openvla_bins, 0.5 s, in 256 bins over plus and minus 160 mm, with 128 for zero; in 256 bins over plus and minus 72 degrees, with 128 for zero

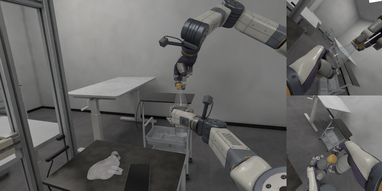R 156 -44 711, 5 97 24, -9 -23 97, 42, tips 14 18 124, 24 75 125, 7 75 125, -10 41 64, -21 39 58. L 165 56 762, 20 -25 95, 98 0 -20, 20, tips 14 -25 123, 20 -63 124, 4 -55 124, -12 -60 121, -28 -103 103. Base. Camera 1074, -6 -97 -24

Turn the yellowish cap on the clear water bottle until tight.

128 128 129 122 27 103 113 128 128 128 128 128 128 128 128 128 128 127 129 128 128 129 128 128 128 128 128 128 13 128 128 128 128 128 128 128 128 128 128 128 128 128 128 128 128 128 128
